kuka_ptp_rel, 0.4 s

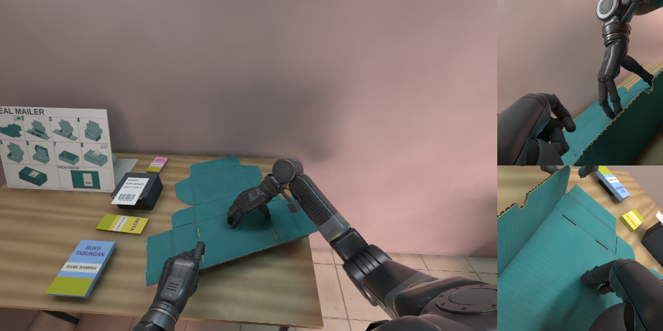R joints 24 23 -15 93 64 -92 -62, 428 -167 15, 2 3 -100, 10 99 3, 96, tips 15 -12 122, 21 106 124, 4 108 125, -13 107 122, -28 104 102. L joints 0 35 -55 129 -36 -38 56, 326 7 62, 54 -34 -77, -65 41 -64, 30, tips 14 -17 107, 16 -79 107, 6 -44 75, -10 -40 66, -21 -39 59. Torso joints 334. Base. Camera 72 -29 612, 69 -25 -68, -34 -94 0

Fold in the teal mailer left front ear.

R: SET_thumb({thumb_x 1.0, thumb_y 1.6, thumb_z 0.9})
L: PTP_REL {A1 -1.80, A2 5.26, A3 2.97, A4 -0.90, A5 -1.06, A6 9.47, A7 3.66}
L: GRIP(30.3)
